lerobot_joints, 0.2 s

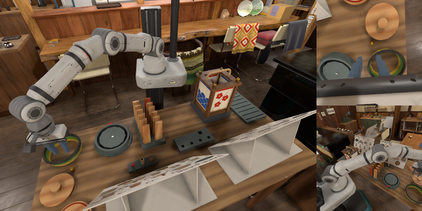R joints 34 63 46 0 71 -41, 674 -406 158, 0 1 -100, 13 -99 -1, 33. Torso joints 544. Base. Camera 1044 -35 693, -74 4 -67, 7 100 -2
{"j1.pos": 33.6, "j2.pos": 62.8, "j3.pos": 45.8, "j4.pos": 0.3, "j5.pos": 71.5, "j6.pos": -41.0, "grip.pos": 30, "t1.pos": 544.3, "forward.pos": 0.0, "left.pos": 0.0, "turn_left.pos": 0.0}

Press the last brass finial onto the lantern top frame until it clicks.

{"j1.pos": 33.8, "j2.pos": 68.8, "j3.pos": 43.4, "j4.pos": 0.0, "j5.pos": 67.5, "j6.pos": -32.6, "grip.pos": 30, "t1.pos": 544.4, "forward.pos": 0.1, "left.pos": 0.1, "turn_left.pos": 0.0}
